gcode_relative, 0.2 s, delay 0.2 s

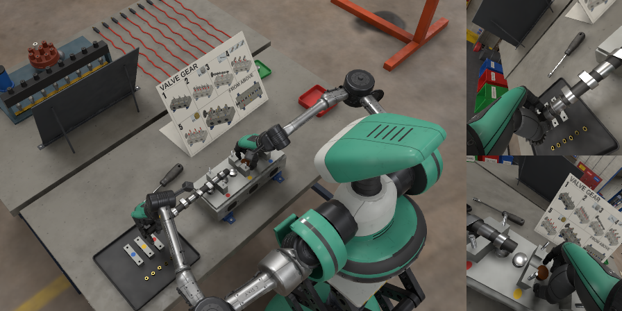R 460 64 112, -1 10 -99, 100 5 0, 27, tips 15 18 124, 15 76 125, 7 43 74, -10 40 66, -21 39 60. L 441 445 133, -21 13 -97, -98 -5 21, 2, tips 15 -34 124, 16 -58 126, 7 -45 63, -10 -43 56, -22 -42 51. Base. Camera -257 697 1404, 47 -38 -80, -65 -76 -2

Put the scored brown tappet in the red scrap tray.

T1 G91 G1 X0.0 Y0.0 Z0.0 A0.0 B0.0 C0.0 S19.0
T1 M100 (thumb) 0.0 0.9 -0.4
T1 M100 (index) 0.0 -3.0 0.0
T2 G91 G1 X0.0 Y0.0 Z0.0 A0.0 B0.0 C0.0 S0.0
